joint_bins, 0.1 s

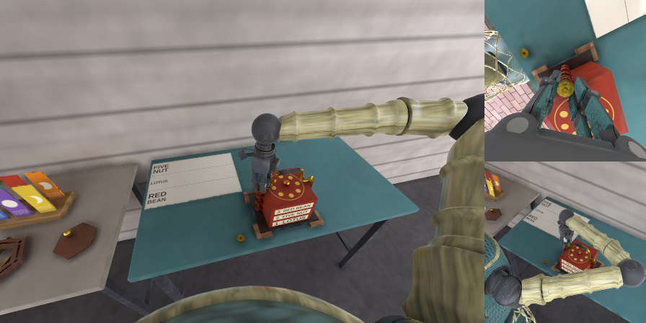R joints 110 52 72 129 98 81 -157, 565 -161 189, 1 0 -100, 78 -63 0, 25. Torso joints 618. Base. Head -10 41. Camera 133 -15 694, 74 -13 -66, -17 -98 0

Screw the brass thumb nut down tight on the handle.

128 128 128 128 128 128 167 1 128 128 128 128 128 128
